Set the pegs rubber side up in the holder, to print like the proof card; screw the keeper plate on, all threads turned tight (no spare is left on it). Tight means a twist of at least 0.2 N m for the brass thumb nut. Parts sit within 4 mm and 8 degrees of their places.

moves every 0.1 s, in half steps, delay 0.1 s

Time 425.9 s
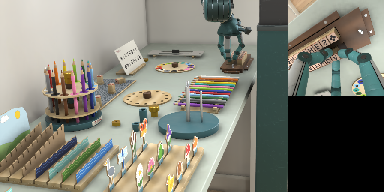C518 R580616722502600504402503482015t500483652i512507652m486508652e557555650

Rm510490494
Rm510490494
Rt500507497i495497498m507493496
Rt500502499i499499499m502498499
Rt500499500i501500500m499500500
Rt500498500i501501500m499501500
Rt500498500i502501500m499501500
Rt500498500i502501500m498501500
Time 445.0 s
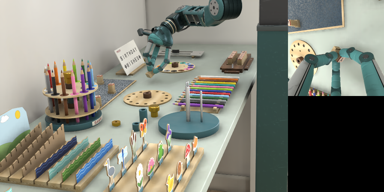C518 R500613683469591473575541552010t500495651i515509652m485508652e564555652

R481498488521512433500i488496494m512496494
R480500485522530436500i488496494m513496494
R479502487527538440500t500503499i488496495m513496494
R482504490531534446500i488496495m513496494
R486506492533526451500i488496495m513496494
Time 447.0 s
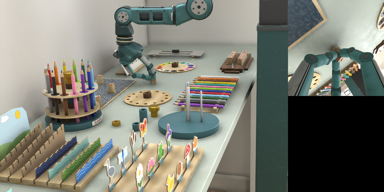C518 R498619678557582511580443515010t500494651i515509652m485508652e544555664

Ri487497494m513497494
Ri487497494m513497494
R500500500t500501500i487497494m513497494
Ri487497494m513497494
Ri487497494m513497494
Ri487497494m513497493
Ri487497494m513497493
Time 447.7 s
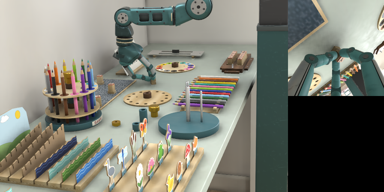C518 R498620678556582511580443515010t500494651i515509652m486508652e544555664

Ri487497494m513497494
R502500501t500501500i493499498m507499498
Rt500499500i499500500m500500501
Ri501500500m499500500
Rt500498500i501501500m499501500
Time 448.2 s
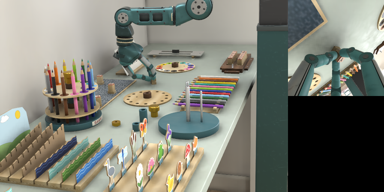C518 R498620678556582511580443515011t500494651i515509652m485509652e544555664

Rt500497500i502501499m499501499
Rt500497500i502501499m498501499
Rt500486501i508505500m492504500
Rt500485501i508505501
Rt500487501i506503501m495503501
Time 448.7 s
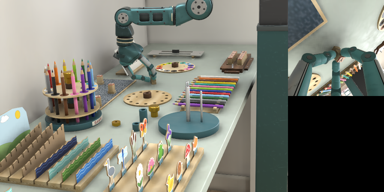C518 R498620678556582511580443515020t500489651i519511651m482511652e544555664

Ri501501500m499500500
Ri498499500m502499500
Rt500499500i497498500
hold
hold
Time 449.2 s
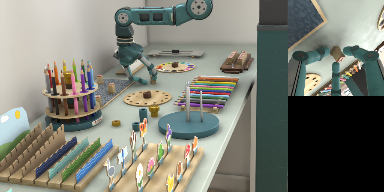C518 R498620678556582511580443515034t500476652i522513652m478513652e544555664

R493486497
R484468496
R478446495502498501500
R480436496
R486444498500500500500
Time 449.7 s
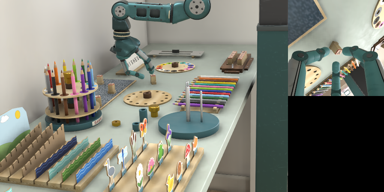C518 R495612677556582512581443516033t500475652i521512652m479512652e542555664

R496464500
R502482501
hold
hold
hold
R503500499496488505500t500501500i499499500m502499500
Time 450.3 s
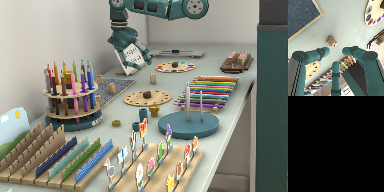C518 R494605677556582511581443515033t500475652i521512652m479512652e541554664

R506502500488474512500t500504499i494497498m506497498
R514506502483458521500t500501500i499499500m501499500
R520508504478446526500t500504499i495497498m505497498
R524512504472434530500t500500501i501501501m499501501
R524516504469428533500t500502499i498499499m503499499
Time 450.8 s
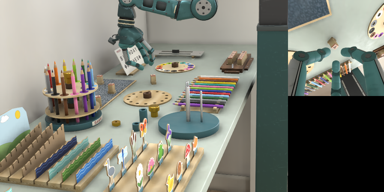C518 R496606678541590515579457543026t500478652i518511652m482511652e550556663

R523520503471430533500t500499500i502501501m498501501
R520518504474438530500t500499500
R516518504479448524500
R511516505483458519500t500499501
R509514504488468512500
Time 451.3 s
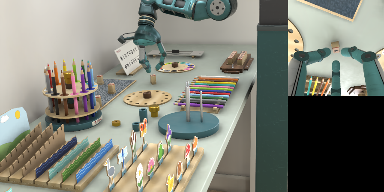C518 R500611678508599506547491588027t500478652i519511652m481511652e562556659

R507510503492478510500
hold
hold
hold
R497512501501496498500
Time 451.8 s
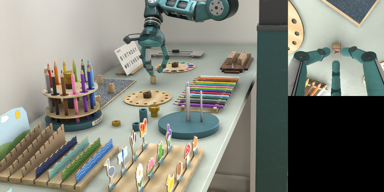C518 R502613679500600500532500595027t500477653i519511652m481511652e563556659

R497522501499492497500
R497524501
R499518502500498500500
R500510500
hold
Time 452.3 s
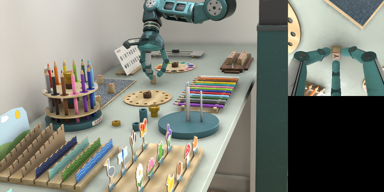C518 R501617679501600500529500596027t500477653i519511652m481511652e561556660

hold
hold
Rt500503500i498499501m502499501
Rt500505500i497498501m504498501
Rt500505500i496498500m504498500
Rt500505500i495497500m505497500
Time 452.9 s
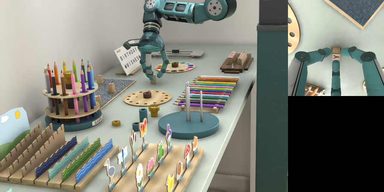C518 R501618679501600500529500596026t500479653i518511653m482511653e561556660

Rt500501500i499499500m505497500
Rm505497500
Rt500502499i497498499m501499499
Rt500506498i492496497m504497497
Rt500509496i489493494m507496495
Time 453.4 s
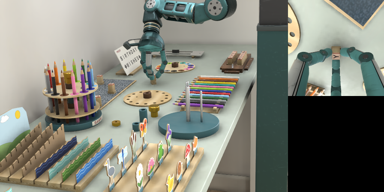C518 R501618679501600500529500596018t500481653i517510654m487507653e561556660

Ri490494495
hold
hold
R500484500i491494495m506497497
R500468500
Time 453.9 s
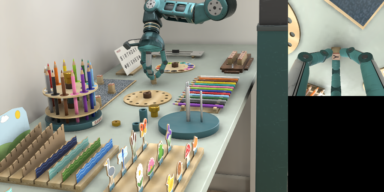C518 R501618679501600500529500596015t500483653i515509653m488507652e561556660

R500454500
R502448501500502500500
R514462508500512500500
R532480516501524498500
R555492525501544498500i491493495
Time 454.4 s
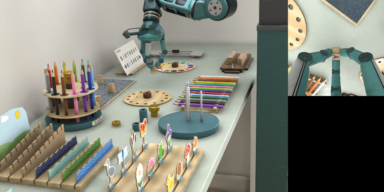C518 R502608679500600500530500595016t500483653i515509653m488507652e562556659

R574494535503560499500i491493495
R594494546505576498500t500508497i491493495
R607494551505586498500t500509496i489492494m507496496
R612496553506592496500t500510496i488491494m508495496
R614496554506592496500i488491493
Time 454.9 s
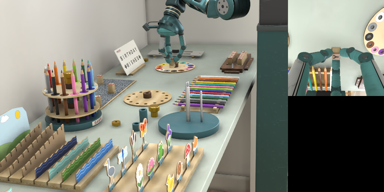C518 R520606688502600501572498569015t500483653i515509653m488507652e569553643

R611498555506592496500i488491494
R613500556506592496500i488491494m508495496
R614500558505592493500i488491493
R613500556505590493500i488491493m508495496
R604502552504582495500i488490493m508495496
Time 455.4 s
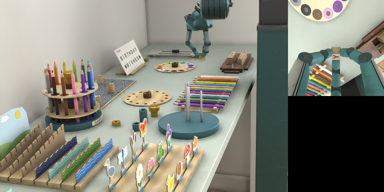C518 R552605703505600502599495485015t500483653i515509653m488507652e552552636

R592504545504574495500i488490493m508495496
R575504538504560495500i489490493m508495496
R558502528503546497500i489490493m508495496
R540504519501532498500i489490493m508495496
R525506513501520498500i489490493m508495496
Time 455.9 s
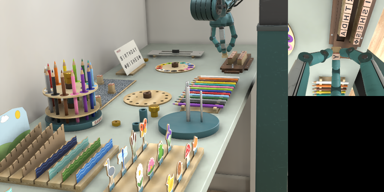C518 R572606713508600500574494433015t500483653i515509653m488507652e548554645

R512518507i489490493
R504530502501502498500i489490493
R500532500i489490493
R498526499i489490493m507495496
R500516500i489490493m507495496
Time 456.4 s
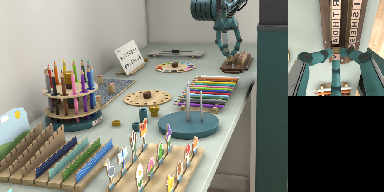C518 R577610715509600499565494425015t500483653i515509653m488507652e548554647

Ri489490493m507495496
Ri489490493m507495496
Ri489490493m507495496
Ri489490493m507495496
R500500504t501510495i489490493m507495496
R503502508502502501500i489489493m507495496
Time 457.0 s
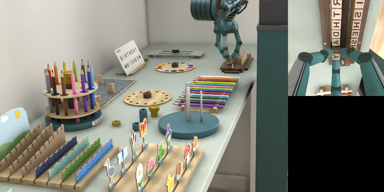C518 R577613715509600500565494425015t500483653i515509653m488507652e548554647

R504504510i489489493m507495496
R505504509i489489493m507495496
R502506505i489489493m507495496
R499506502i489489493m506495496
R497504503i489489493
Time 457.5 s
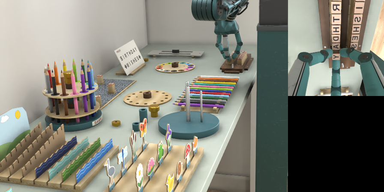C518 R578614717509600500565495424015t500483652i515509653m488507652e549554648

Ri489489493m506495497
R497500501i489489493m506495497
R498504499500500504500i489489493m506495497
R503506499502500510500i489489493m506495497
R505508498504500512500i489489493m506495497
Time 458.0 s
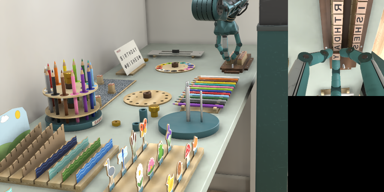C518 R577615718507600501565496424015t500483652i515509653m488507652e549554648

R505510498502500510500t501510495i489489493m506495497
R503510499502500505500t501510495i489489493m506495497
Rt501510495i489489493m506495497
Ri489489493m506495497
Ri489489493m506496497
Ri489489493m506496497
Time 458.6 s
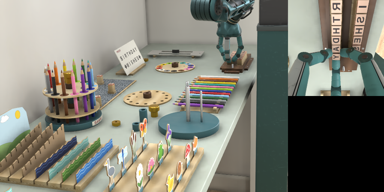C518 R578617717501600503565502424015t500483652i515509653m488507652e549555650

Rt500506497i494494496m503498498
Rt500501500i499499500m501500500
Rt500499500i501500500m499500500
Rt500498500i501501500m499501500
Rt500498500i502501500m498501500
Rt500498500i502501500m497502500
Rt500497500i503502500
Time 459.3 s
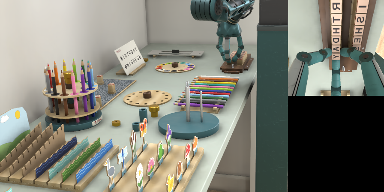C518 R578617717501600503565501424019t500481653i517510653m487508652e549555650

hold
Rt500500499i503502500
Rt500501500
R502496501t500501500i503502500
R502486501
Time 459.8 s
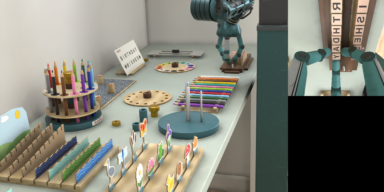C518 R578617717501600503565501424024t500479652i518511652m484509652e549555650

R502474501i501501500
R500466500i499499500m498501500
R499468497i498499500
Rm498501500
R500496500
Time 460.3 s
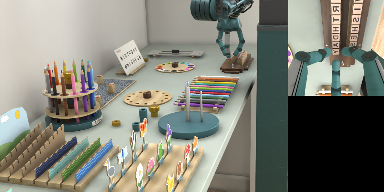C518 R578610717501600503565501424025t500479652i520511653m483510652e549555650

hold
hold
R511494515506490492500t500495500i504502500m495503500
R519488532511480483500t500489500i508505500m490506500
R516482546517462475500t500484500i513507500m486508500
